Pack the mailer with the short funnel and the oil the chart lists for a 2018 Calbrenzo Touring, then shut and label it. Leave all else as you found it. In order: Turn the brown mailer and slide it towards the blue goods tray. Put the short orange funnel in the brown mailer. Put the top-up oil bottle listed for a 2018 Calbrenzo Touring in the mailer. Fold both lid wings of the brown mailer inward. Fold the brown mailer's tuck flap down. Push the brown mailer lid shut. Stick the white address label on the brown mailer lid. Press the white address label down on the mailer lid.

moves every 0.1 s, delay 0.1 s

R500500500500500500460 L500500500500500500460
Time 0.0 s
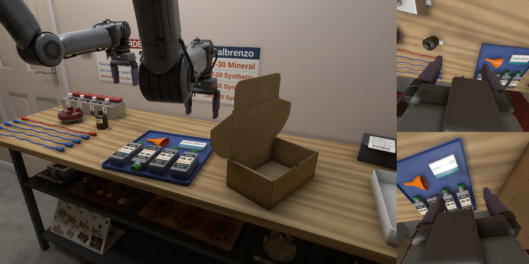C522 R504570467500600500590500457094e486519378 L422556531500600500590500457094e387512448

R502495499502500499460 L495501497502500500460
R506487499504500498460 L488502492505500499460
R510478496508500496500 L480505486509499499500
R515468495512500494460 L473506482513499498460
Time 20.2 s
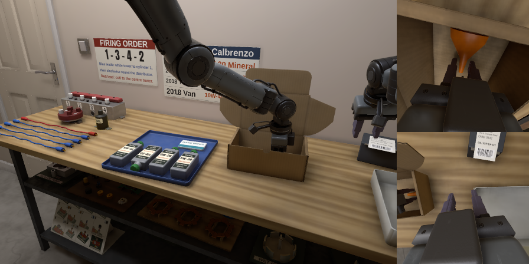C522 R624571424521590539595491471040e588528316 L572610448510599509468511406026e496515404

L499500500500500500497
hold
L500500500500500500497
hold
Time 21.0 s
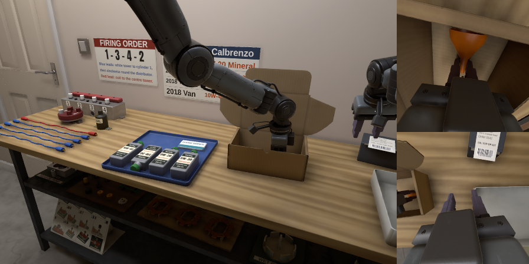C522 R624571424521590539595491471040e588528316 L572610448510599509468511406017e496515404

L500499501
L499496507
L498494514501501500500
L497499516
L498505513501501500500
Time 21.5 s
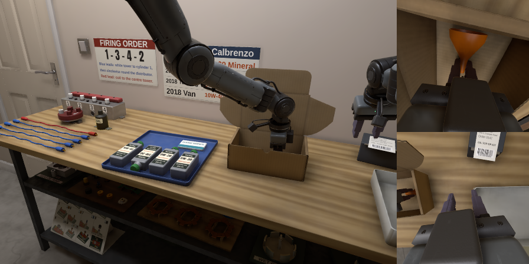C522 R624571424521590539595491471040e588528316 L571608451510599509468512406016e496514406

L500504508
L500501502
hold
hold
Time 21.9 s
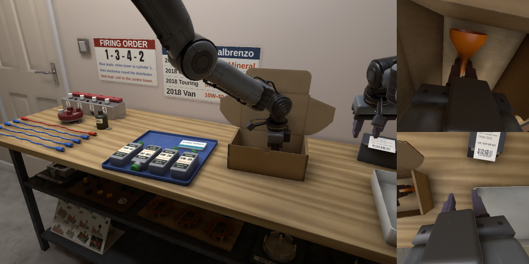C522 R624571424521590539595491471040e588528316 L571609455510599510467513407016e498512408

L500500500500500500514
hold
L500500500
hold
hold
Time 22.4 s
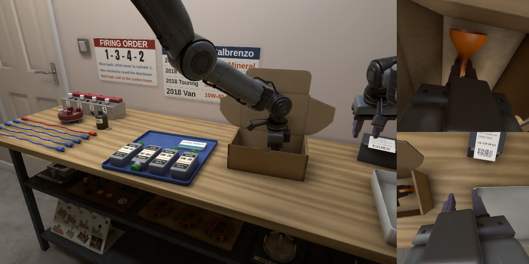C522 R624571424521590539595491471040e588528316 L571609455510599510467513407018e498512408

hold
L500498500
L500486498500498500500
L499472496500495500500
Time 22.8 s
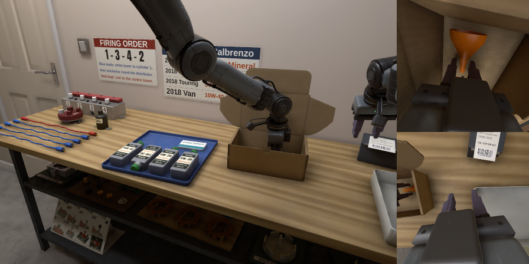C522 R624571424521590539595491471040e588528316 L571609455510599510467513407030e498512408

L497460494499492500500
L495452494499490500538
L490452495499488500500
L482458496498486500500
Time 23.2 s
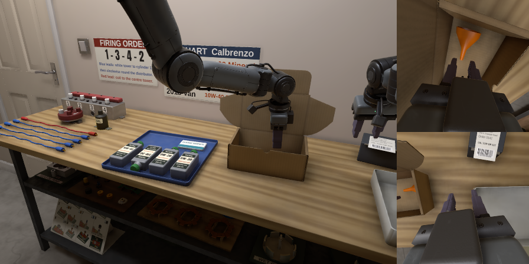C522 R624571424521590539595491471040e588528316 L570592453509599510477512403030e490519402

L470475499498483501500
L461492503498482501500
L456501504498481500500
L456501504498481500500
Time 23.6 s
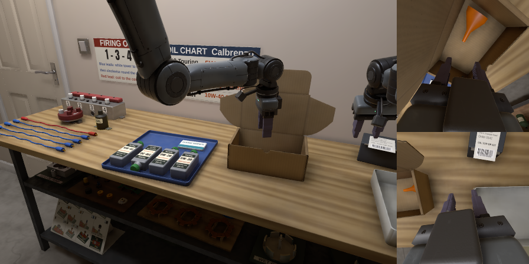C522 R624571424520590539595491471040e588528316 L555581453507599510504509401060e482524394

L457501504498482500500
L458501504498482500500
L457502504498481501500
L456502504498481501500
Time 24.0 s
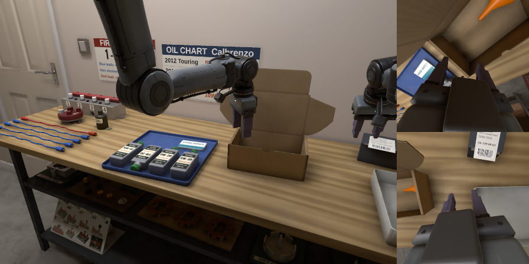C522 R624571424521590539595491471040e588528316 L539581455505600508529507404068e473527386

L453502503498482500500
L450503502498482500500
L449506500498482500500
L448507500498483500500
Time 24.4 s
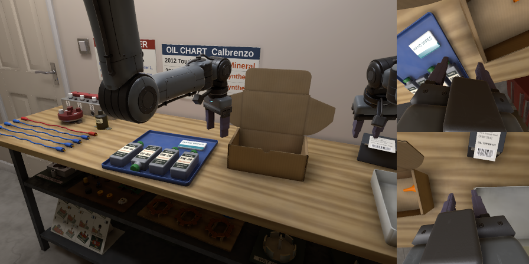C522 R624571424521590539595491471040e588528316 L515582456502600506558503418068e467529378

L447508499498485501500
L447509498499485501500
L447509498499485500500
L447509498498486500500
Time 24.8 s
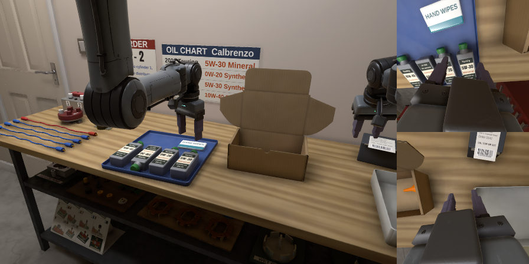C522 R624571424521590539595491471040e588528316 L491586456501600504576502435068e463529369

L447509498498486501500
L448509498499485501500
L448509498499485501500
L452508498499487500500
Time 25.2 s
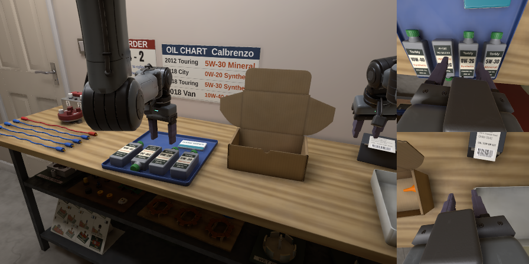C522 R624571424521590539595491471040e588528316 L468590455500600501588500453068e463529365

L464506499499490500500
L477504499499493501500
L488502500
hold
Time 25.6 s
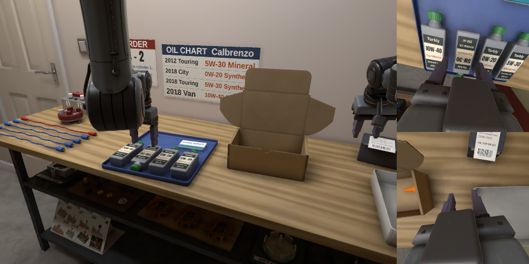C522 R624571424521590539595491471040e588528316 L454592455500600500594500466068e464529366

L500500500500500500500
hold
L501502500
L503510499
L504519498500499500500
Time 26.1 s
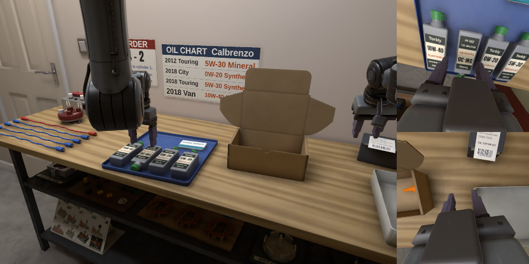C522 R624571424521590539595491471040e588528316 L453593455500600500594500466068e464529366

L503523498
L501524499500499500497
L500522499
L500519500
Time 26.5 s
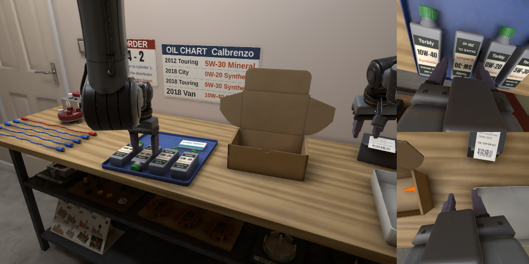C522 R624571424521590539595491471040e588528316 L455602454500600500594500467068e462529366

L500511500
L500503500501500500497
L501500500
L501500500500500500497
